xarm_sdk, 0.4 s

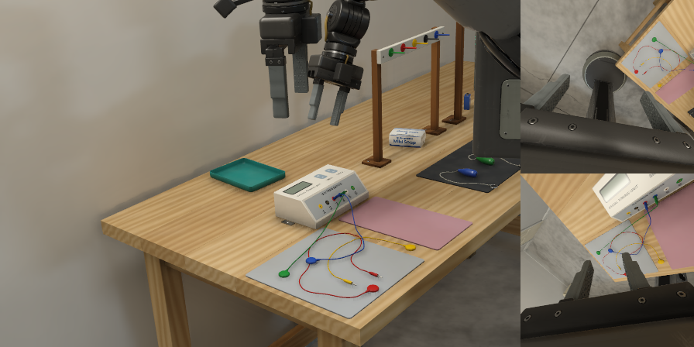R 439 -402 241, 20 41 -89, -71 -57 -42, 45. L 382 62 427, 0 0 -100, 0 -100 0, 110. Camera 127 1011 713, 29 -88 -38, -96 -28 -8
right.set_servo_cartesian([438.8, -401.6, 241.0, -154.9, 10.2, -46.7])
right.set_gripper_position(351)
left.set_servo_cartesian([381.9, 61.5, 426.6, -180.0, 0.0, 0.1])
left.set_gripper_position(850)

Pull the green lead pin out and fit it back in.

right.set_servo_cartesian([427.7, -408.5, 221.6, -151.2, 11.3, -53.0])
left.set_servo_cartesian([382.2, 61.9, 426.7, -180.0, 0.0, 0.1])
